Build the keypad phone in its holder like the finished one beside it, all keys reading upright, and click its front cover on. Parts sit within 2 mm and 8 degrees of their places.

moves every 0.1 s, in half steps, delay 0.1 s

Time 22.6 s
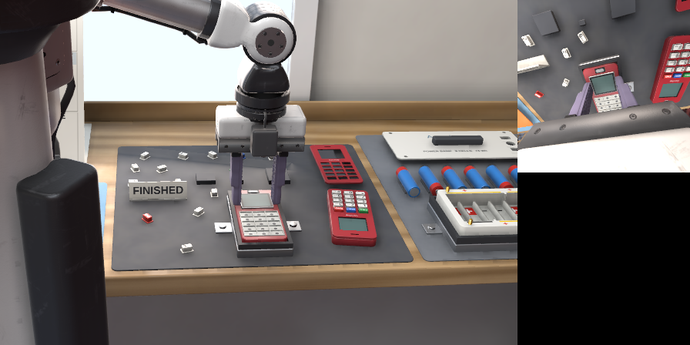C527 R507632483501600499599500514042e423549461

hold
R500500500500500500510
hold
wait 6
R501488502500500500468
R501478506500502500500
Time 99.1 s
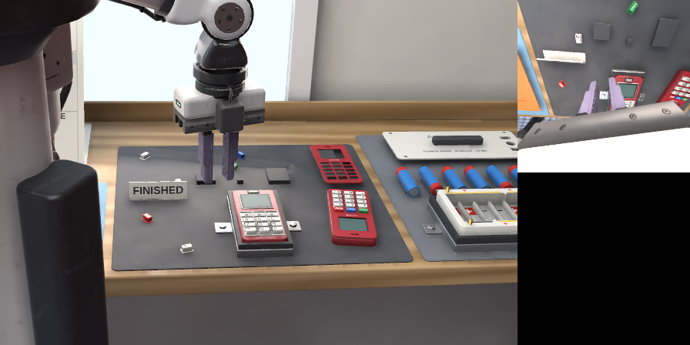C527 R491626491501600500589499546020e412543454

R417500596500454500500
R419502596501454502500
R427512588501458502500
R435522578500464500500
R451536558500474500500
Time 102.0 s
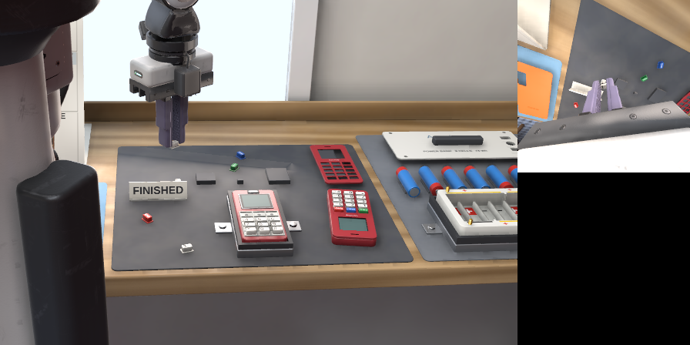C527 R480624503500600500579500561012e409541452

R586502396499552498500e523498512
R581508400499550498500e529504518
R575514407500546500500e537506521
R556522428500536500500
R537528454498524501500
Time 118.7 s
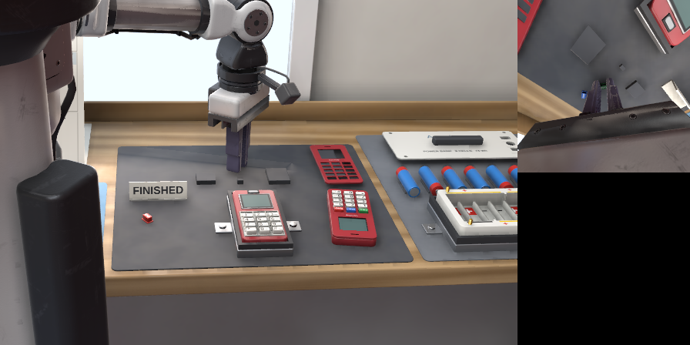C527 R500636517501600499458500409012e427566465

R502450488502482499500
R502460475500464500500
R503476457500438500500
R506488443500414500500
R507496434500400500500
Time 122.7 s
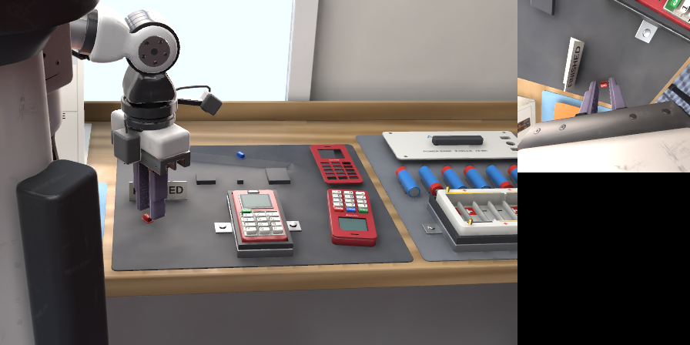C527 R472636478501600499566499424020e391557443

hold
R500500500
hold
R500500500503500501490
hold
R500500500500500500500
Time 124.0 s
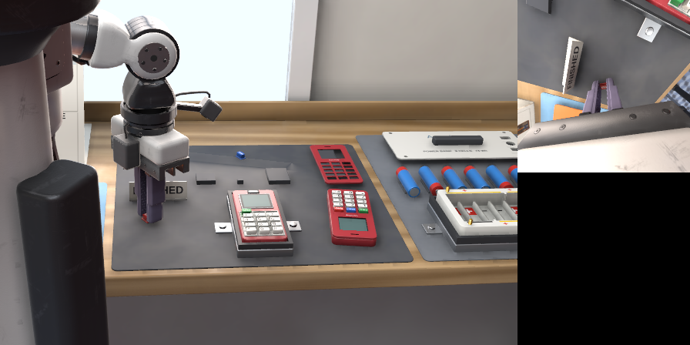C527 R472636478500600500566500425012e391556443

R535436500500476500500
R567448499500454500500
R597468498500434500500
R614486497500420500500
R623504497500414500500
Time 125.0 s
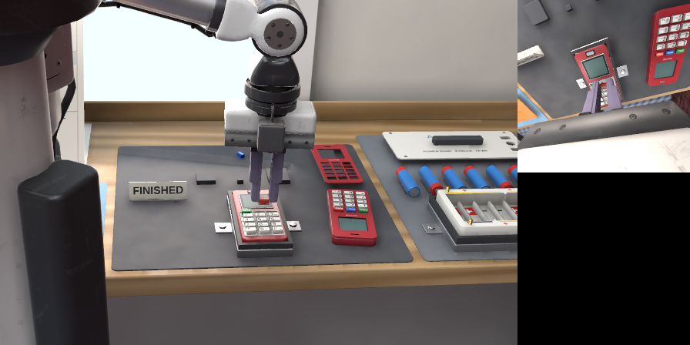C527 R511629477500600500599500511012e426549462

R500512500499498498500
hold
R500504500
hold
hold
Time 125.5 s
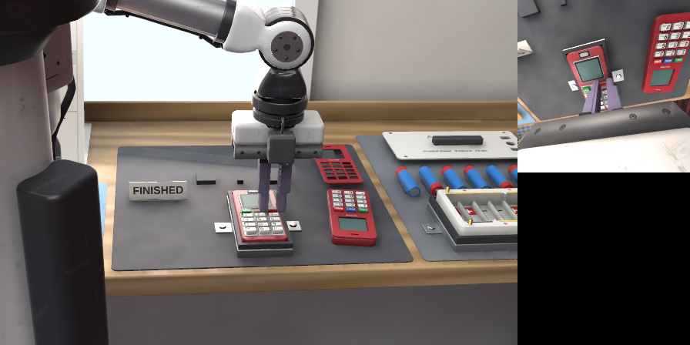C527 R512631477500600500599500513012e425550462

hold
R500500500500500500508
hold
hold
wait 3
R500490500500502500500
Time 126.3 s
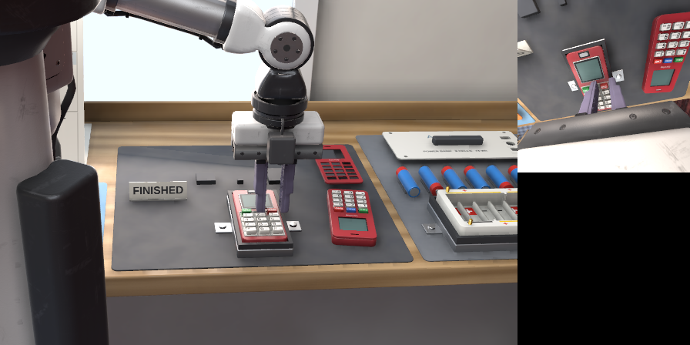C527 R512631477501600500599500513020e425550462

R498482505500504500500
R493478529500516500500
R488482558500532500500
R480490591500552500500
R475496613500566500500
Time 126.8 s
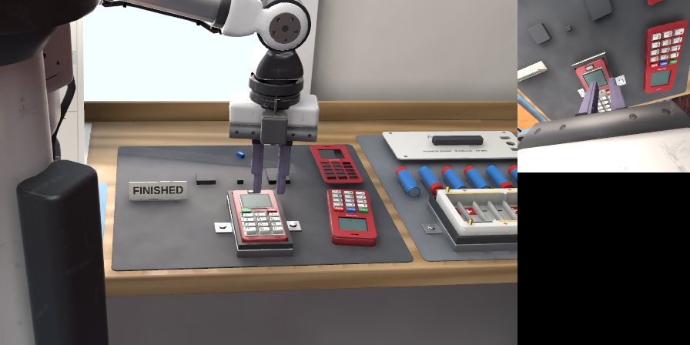C527 R510627488501600500600499491020e425551462

R472500623500572500500
R473502625502574499500
R473510625502574499500
R472520618503570501500
R478536592503556501500
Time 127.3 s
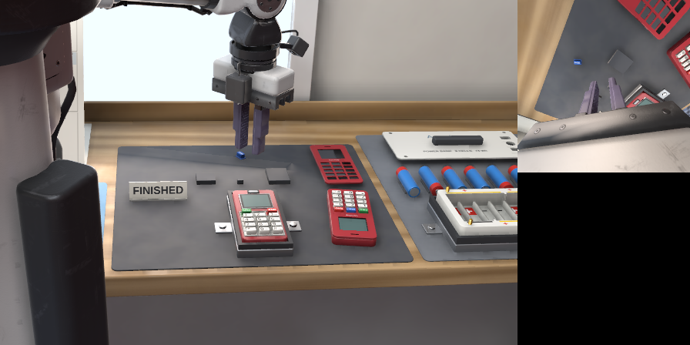C527 R503628520501600499574499433020e431560466

R487544562501538502500
R494540531500520500500
R498526512
R501514502
R502504499
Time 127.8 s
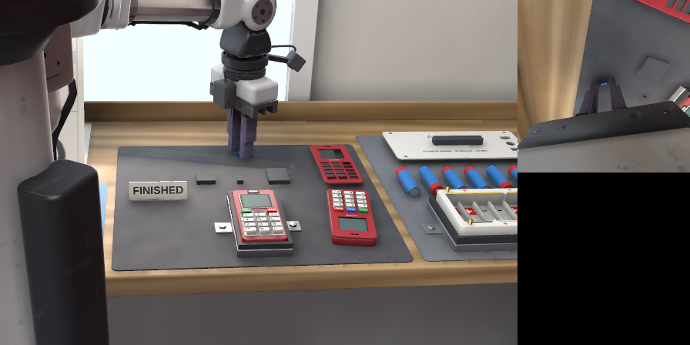C527 R501636528501600499561498421020e436566467

hold
hold
R500500500500500500490
hold
hold
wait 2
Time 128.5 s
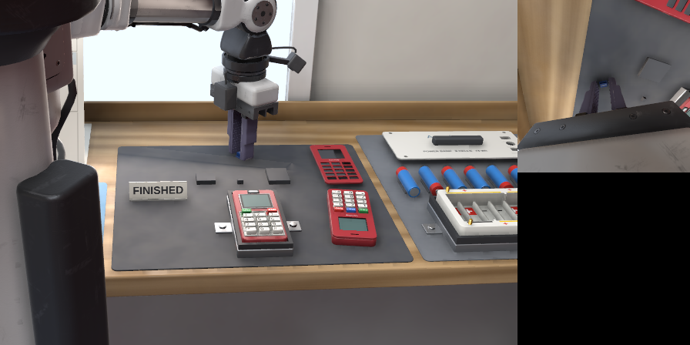C527 R501637528501600499561499421013e436566467

hold
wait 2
R500478500
R501458497500504500500
R503450486502518499500
R504460468500536500500
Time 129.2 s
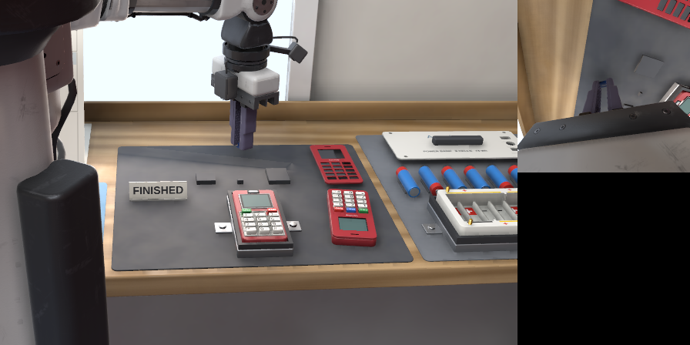C527 R501631528501600499559499419012e435564467

R507474445500562500500
R512488425500584500500
R512496412500598500500
R513500408498604501500
R513502408498608501500
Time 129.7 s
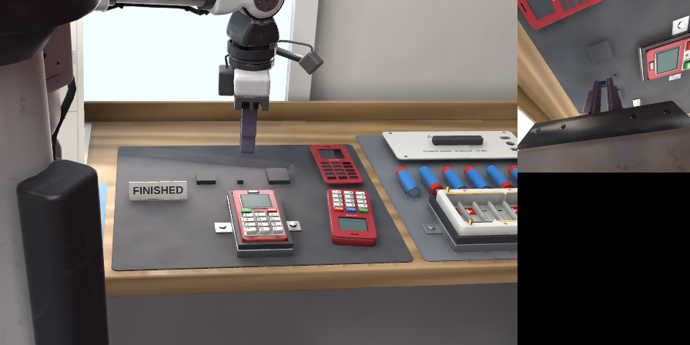C527 R503626510501600500496500400012e427559464

R513500408498608501500
R512500406498608501500
R512500406498606501500e482508494
R512504412498600501500
R513506423500588500500
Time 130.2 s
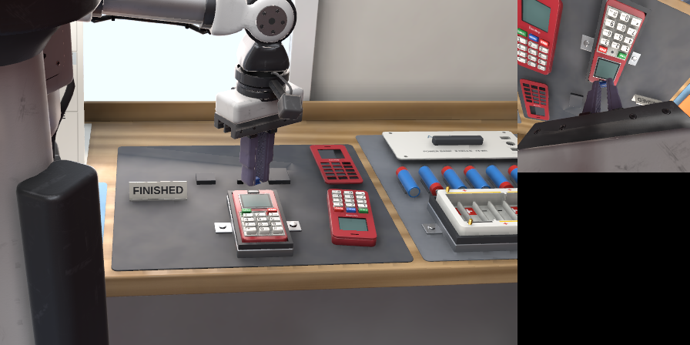C527 R507627484500600500411500454012e419560462

R509508444500566500500
R505506465498542501500
R502510484498520501500
R501512493
R499512498
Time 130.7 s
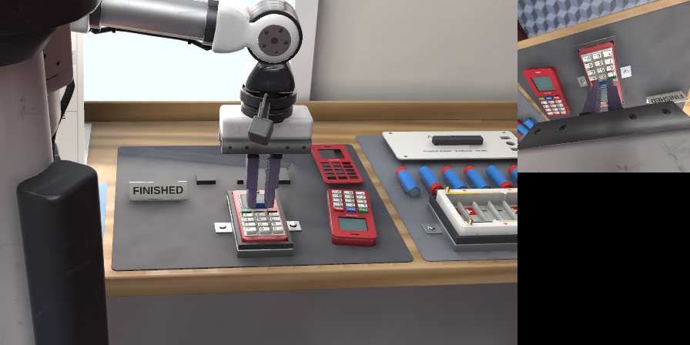C527 R508629475500600500401500487012e419560462

R500508500
hold
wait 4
R499500503
hold
hold
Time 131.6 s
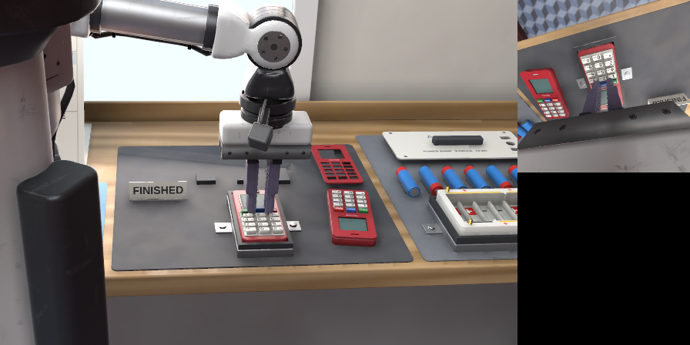C527 R508630475500600500401500487012e419561462

hold
hold
hold
hold
hold
R502500499
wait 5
R500500500500500500508
hold
hold
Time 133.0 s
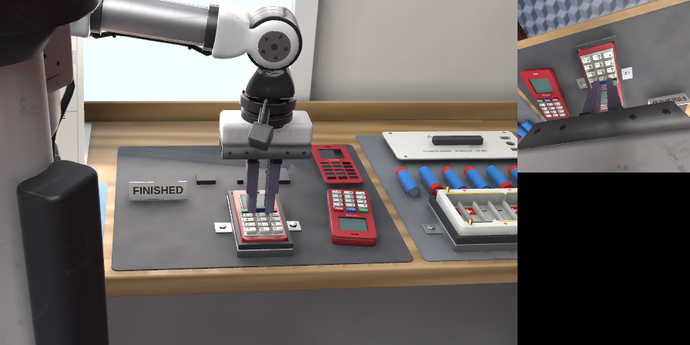C527 R508630475500600500401500487012e419561462

hold
hold
hold
R500492500500500500540
R501484502500496500540
R505482507500486500536
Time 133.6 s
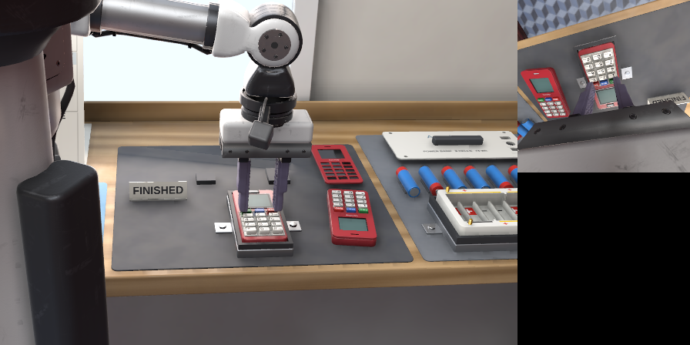C527 R508629476500600500401500486049e419560462

R508488514500472500500
R515494526500452500500
R522496536500432500500
R529498546500412500500
R534500555502398499500
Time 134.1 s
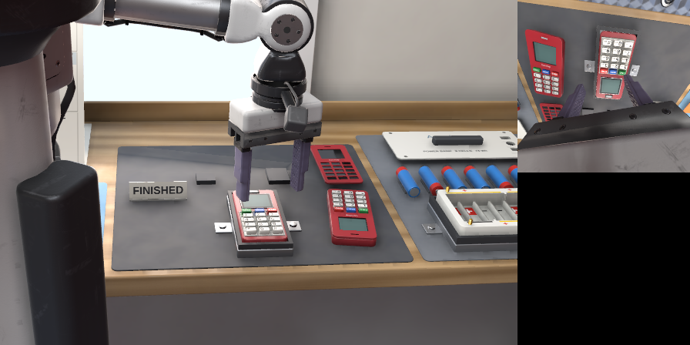C527 R513627483500600500420499441070e425559464

R537500560502388499500
R537500560502386499500
R537500560502386499500
R537500560502386499500
R537500560502386499500
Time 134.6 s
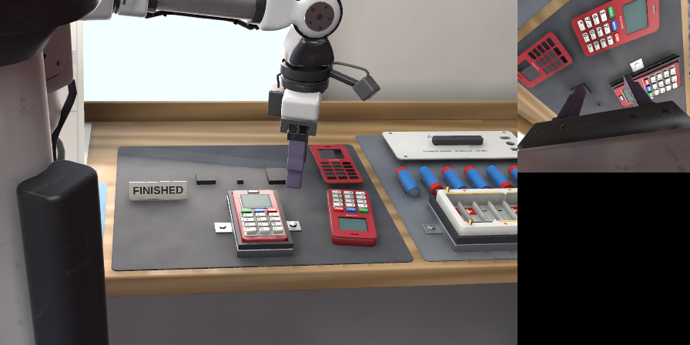C527 R521627497500600500498500400070e436558466

R534500559502386499500
R534500559502384499500
R537500560502386499500
R536500559502388499500
R534502555502394499500
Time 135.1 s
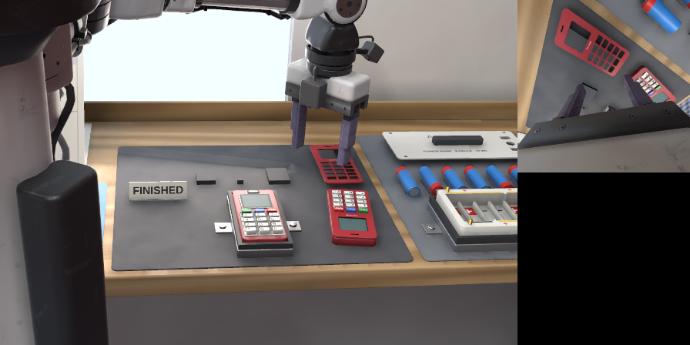C527 R532627514500600499589499455070e455559468

R529508548502408499500
R524518540500426500500
R515532526500450500500
R509540516502470499500
R503536507502486499500
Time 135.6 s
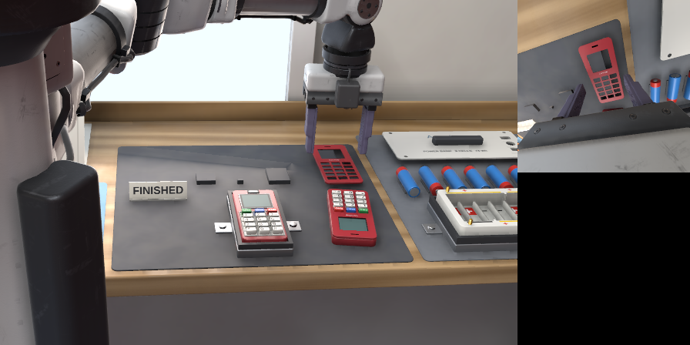C527 R537633523501600499599499513070e467564467

R503526501
R502514499
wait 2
R498498501500500500482
hold
R500500500
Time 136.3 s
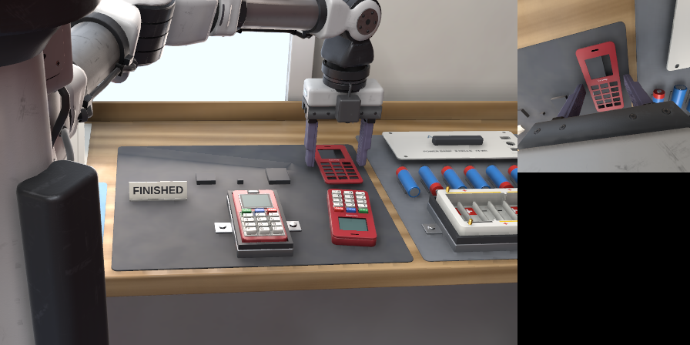C527 R537636523501600499599499515070e467566467

hold
hold
hold
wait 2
R500480500
R498460494
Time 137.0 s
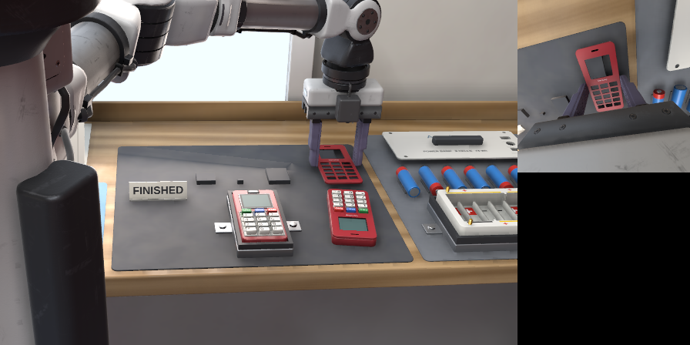C527 R538636523501600499599499515058e467565467

R485452474
R466462447
R446476419
R434490396
R428498383e382472488
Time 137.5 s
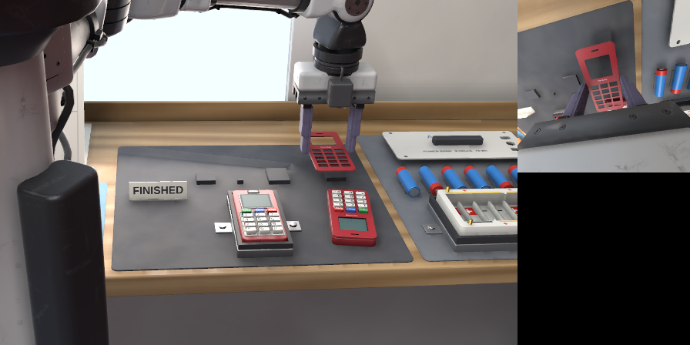C527 R530627511501600500599499514058e447555467

R427500381
R426504384
R430506388
R444506411
R463506440
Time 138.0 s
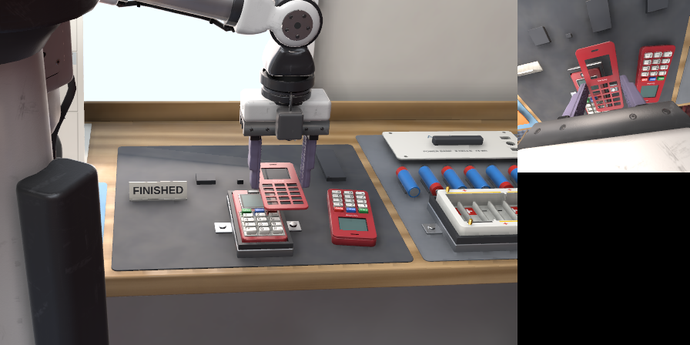C527 R511627482501600501599499514058e423549461

R483512470
R493516490
R499512498
hold
hold
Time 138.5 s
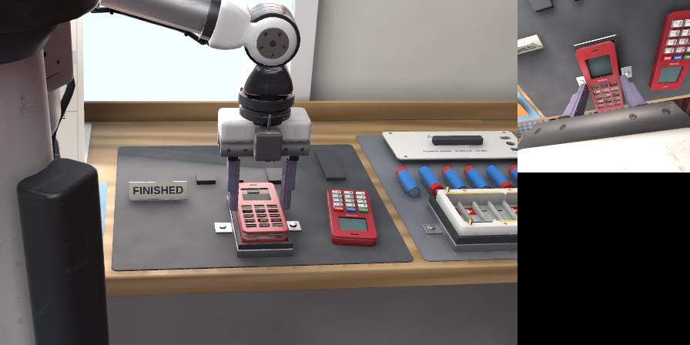C527 R508630476500600500599500514058e421549461

hold
R500502500
hold
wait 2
R500502500
R500504500
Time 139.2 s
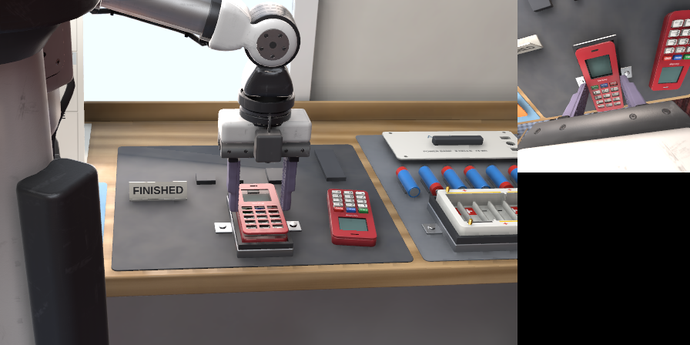C527 R508630476500600500599500514058e421549461

R500504500
R500504500
R500506500
R500506500
R500504500
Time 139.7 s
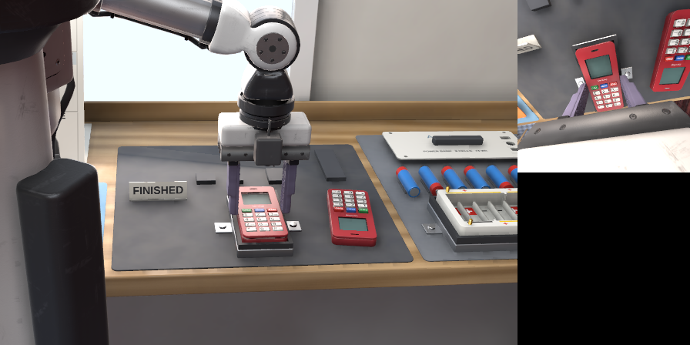C527 R508631476500600500599500514058e421550461

hold
hold
hold
hold
R500502500500500500510
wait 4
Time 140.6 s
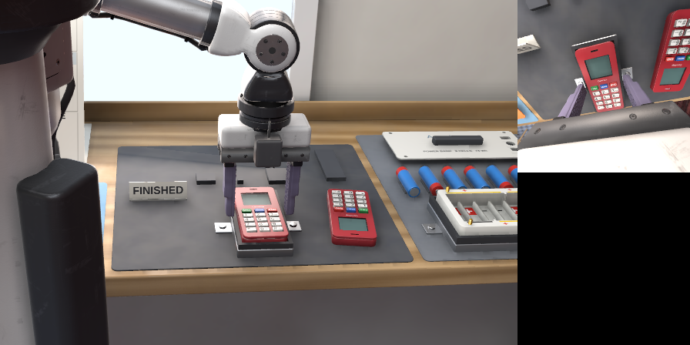C527 R508632476501600500599499514068e421550461

hold
R500498500
R500496500
R500492500
R500490500
R500492500
R500496500
